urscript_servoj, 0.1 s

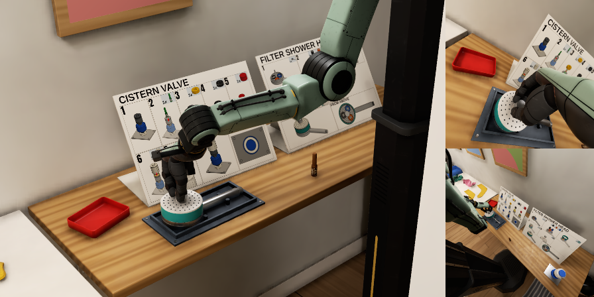R joints -93 15 76 -37 -94 95, 184 496 90, 1 0 -100, 100 -7 1, 15, tips 21 38 148, 31 66 148, 9 77 150, -14 51 67. Torso joints 842. Base. Camera -1077 979 908, 80 -38 -46, -45 -89 -4
servoj([-1.6158, 0.2630, 1.3189, -0.6490, -1.6459, 1.6615])
rq_move(223)
set_thumb([0.021, 0.038, 0.148])
set_index([0.031, 0.066, 0.148])
set_middle([0.009, 0.077, 0.150])
set_ring([-0.014, 0.051, 0.067])
set_torso([0.842])
set_base([0.000, 0.000, 0.0000])

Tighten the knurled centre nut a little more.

servoj([-1.6124, 0.2980, 1.2675, -0.6310, -1.7135, 1.7707])
rq_move(255)
set_thumb([0.026, 0.064, 0.138])
set_index([0.029, 0.060, 0.146])
set_middle([0.007, 0.058, 0.142])
set_ring([-0.013, 0.051, 0.067])
